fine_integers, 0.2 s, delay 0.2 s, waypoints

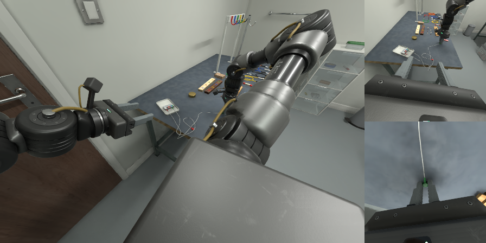R 141 -723 12, 0 0 -100, 50 -86 0, 14. L 353 -278 251, -10 -92 -39, -97 17 -15, 60. Camera 90 -73 498, 35 -63 -69, -87 -48 0
14150,-72297,1220,-30306,-8200,48,1400,35267,-27755,25082,12879,-16899,10294,6032

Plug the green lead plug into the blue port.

14167,-71954,1211,-30661,-6734,49,920,35259,-27744,25083,12907,-16904,10304,6032
